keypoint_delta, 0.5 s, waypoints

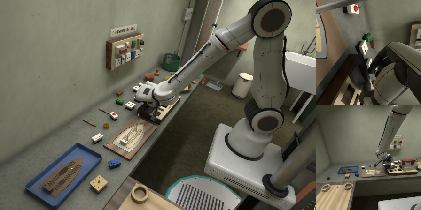R 59 582 854, 32 74 60, -88 0 47, 12, tips 24 42 154, 25 89 157, 9 62 105, -14 57 94, -30 56 84. Camera 642, 10 56 82, 99 -17 0

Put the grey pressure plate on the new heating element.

R500503499491500506508500496t500505500i501490500m500500500r500500500l500501499
